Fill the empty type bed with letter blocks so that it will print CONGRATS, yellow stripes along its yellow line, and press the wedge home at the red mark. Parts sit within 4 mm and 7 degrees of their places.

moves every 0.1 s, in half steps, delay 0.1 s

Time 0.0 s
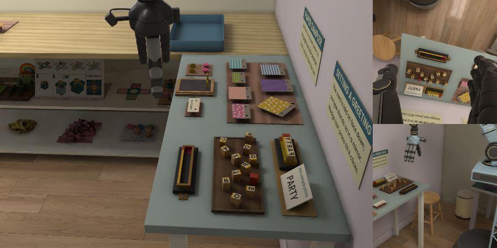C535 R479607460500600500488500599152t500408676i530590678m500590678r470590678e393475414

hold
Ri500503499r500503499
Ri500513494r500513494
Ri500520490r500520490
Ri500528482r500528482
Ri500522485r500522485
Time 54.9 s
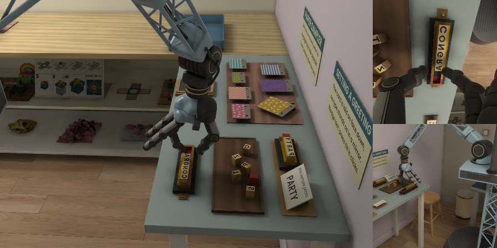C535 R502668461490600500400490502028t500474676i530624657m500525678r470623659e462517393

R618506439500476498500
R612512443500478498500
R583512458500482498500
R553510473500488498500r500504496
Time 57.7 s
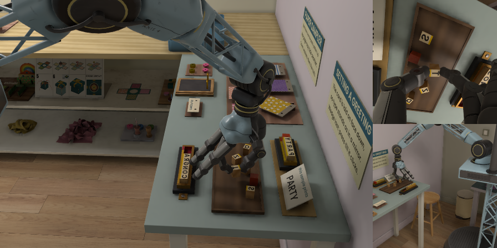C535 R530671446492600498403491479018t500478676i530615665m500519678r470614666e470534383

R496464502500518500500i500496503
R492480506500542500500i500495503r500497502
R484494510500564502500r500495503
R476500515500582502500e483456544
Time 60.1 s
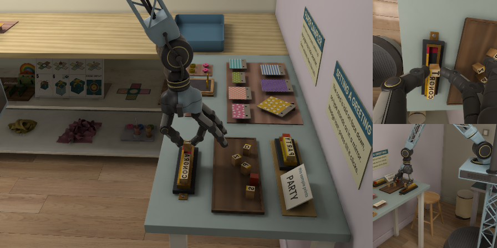C535 R497667469509600500600491498018t500478676i530605671m500519678r470606670e433498452

hold
hold
hold
R500504498500498502500
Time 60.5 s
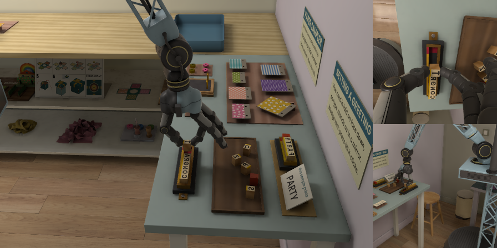C535 R496667469509600500599491493018t500478676i530605671m500519678r470606670e433499454

R500508498498498504500
R500516496
R500520498500500504500
R500522500
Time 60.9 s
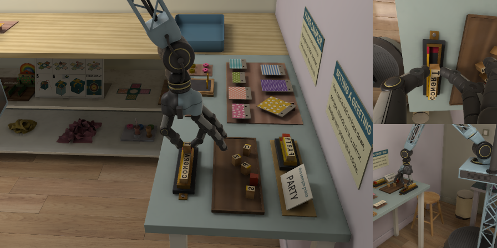C535 R496669468507600499600493494018t500478676i530605671m500519678r470606670e434500454

R500522500
R500522500
R500522498
R500516496
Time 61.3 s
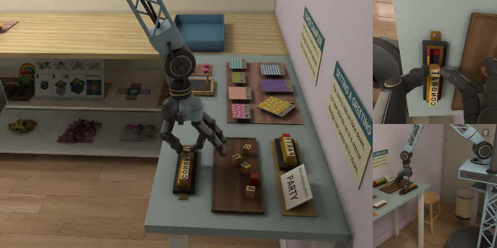C535 R496673469506600499600494494018t500478676i530605671m500519678r470606670e437503454

R500510498
hold
R500502500
hold
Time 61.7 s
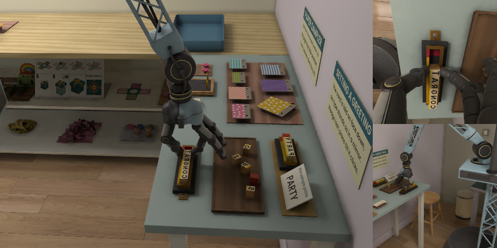C535 R496675468506600499600494494018t500478676i530605671m500519678r470606670e439505455

Rm500494499r500499501
hold
Rt500502499m500497499
Rt500499500m500500499r500500499
Rr500501499
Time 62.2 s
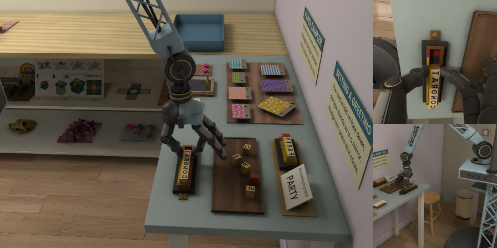C535 R496675468506600499600494494018t500478676i530605671m500519679r470605671e439505455

Rt500499500m500501500
Rt500499500
Rt500498500m500501500
Rt500496500m500504500
Rm500503500
Rt500498500i500508495m500503500r500507496
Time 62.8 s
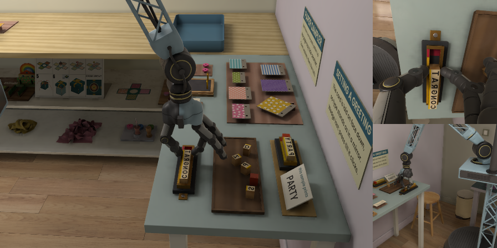C535 R496676468506600499600494494025t500474676i530605671m500523678r470606670e439505455

Ri500513491r500512492
R500494498i500515490r500513491
R500486498i500512491r500511492
R500474500i500507494r500508494
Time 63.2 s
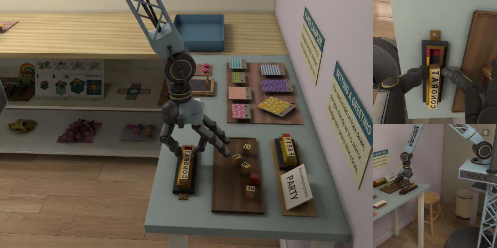C535 R496675468506600499600494494028t500473676i530616664m500524678r470616664e439505455

R500462500i500504497
R502462498500492500500r500502498
R506476494500480500500
R514490486500460500500
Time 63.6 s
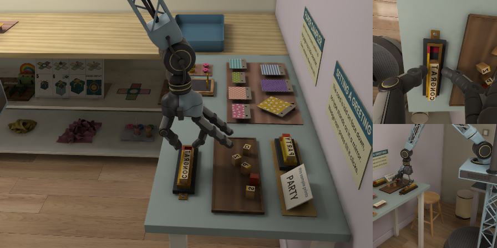C535 R496668468506600500600494497028t500473676i530624657m500524678r470623658e435500453

R525496479500436500500r500503497
R533498469500418500500
R541498461500410500500
R545500457502410500500
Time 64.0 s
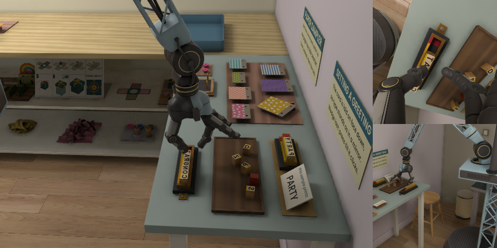C535 R502667463506600502590494543028t500473676i530624657m500524678r470622659e440499442

R547500455502410500500
R547500453502412500500
R551500455502412498500
R551500453502410498500
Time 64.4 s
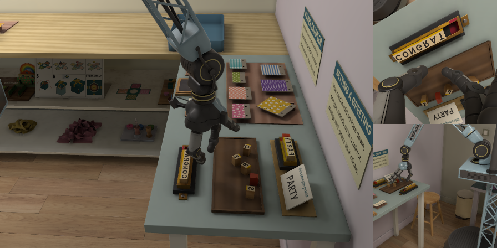C535 R511667455503600506547494588028t500473676i530624657m500524678r470622659e450502423

R553502451502406500500
R555502449502404500500
R555504451502406500500e534548413
R553504451502408500500
